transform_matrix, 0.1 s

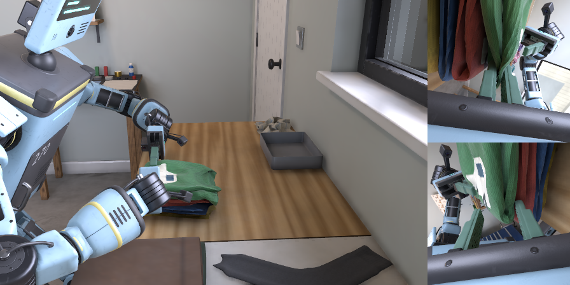R 408 -83 97, -17 90 -40, 7 -39 -92, 48. L 392 55 99, 5 -94 -34, 3 -34 94, 8. Base. Camera 605 -1059 602, -3 93 -36, 100 3 0
right matrix: 0.984 0.070 -0.166 0.408 0.180 -0.394 0.901 -0.083 -0.003 -0.917 -0.400 0.097; gripper: 0.048
left matrix: 0.998 0.031 0.055 0.392 0.062 -0.339 -0.939 0.055 -0.011 0.940 -0.341 0.099; gripper: 0.008
base: 0.000 0.000 0.000

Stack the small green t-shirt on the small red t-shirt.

right matrix: 0.984 0.069 -0.165 0.408 0.179 -0.394 0.901 -0.081 -0.003 -0.916 -0.400 0.098
left matrix: 0.998 0.032 0.055 0.392 0.062 -0.339 -0.939 0.055 -0.011 0.940 -0.340 0.099
